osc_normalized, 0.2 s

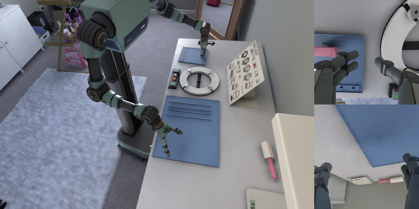R 472 -295 134, 55 0 -84, 0 100 0, 126, tips 0 -75 146, 12 74 147, -12 74 147. L 338 542 108, 0 0 -100, 19 -98 0, 29, tips 0 24 145, 12 -22 146, -12 -23 147. Base. Camera 710 -770 1121, -35 53 -77, 88 47 -8

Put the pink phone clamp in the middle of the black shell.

[-0.005, 0.002, 0.003, 0.000, 0.000, 0.000, -1.00, 0.000, 0.000, 0.000, 0.000, 0.000, 0.000, 0.000, 0.000, 0.000, -0.005, 0.002, 0.000, 0.000, 0.000, 0.000, 0.54, 0.000, 0.000, 0.000, 0.000, 0.000, 0.000, 0.000, 0.000, 0.000, -0.063, 0.246, -0.001]
